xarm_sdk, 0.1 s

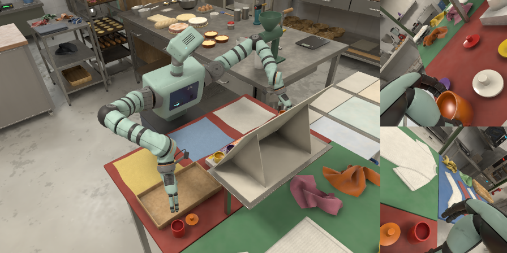R 652 -411 989, 0 0 -100, 87 -50 0, 66, tips 13 1 105, 18 79 105, 4 79 105. L 485 409 883, 0 1 -100, -100 1 0, 43, tips 13 -8 104, 20 -64 105, 5 -64 105. Base. Camera 1230 -691 1828, -66 43 -62, 59 80 -7
right.set_servo_cartesian([652.2, -410.9, 989.0, 179.9, -0.1, 60.2])
right.set_gripper_position(692)
right.move_thumb(12.8, 0.6, 104.6)
right.move_index(17.5, 79.0, 105.4)
right.move_middle(3.5, 78.6, 105.4)
left.set_servo_cartesian([485.4, 408.8, 882.7, -179.7, 0.3, -90.4])
left.set_gripper_position(454)
left.move_thumb(12.8, -8.1, 104.4)
left.move_index(20.2, -63.5, 105.2)
left.move_middle(5.1, -64.2, 105.0)
base.move(0.0, 0.0, 0.0)

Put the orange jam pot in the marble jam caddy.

right.set_servo_cartesian([652.3, -410.9, 988.9, 179.9, -0.2, 60.2])
right.set_gripper_position(694)
right.move_thumb(13.0, 0.5, 104.3)
right.move_index(17.6, 79.1, 105.4)
right.move_middle(3.5, 77.8, 105.4)
left.set_servo_cartesian([485.5, 408.3, 895.0, -179.7, 0.4, -90.5])
left.set_gripper_position(299)
left.move_thumb(13.8, -27.1, 102.0)
left.move_index(19.2, -54.1, 103.3)
left.move_middle(4.7, -54.6, 102.3)
base.move(0.1, 0.0, 0.0)
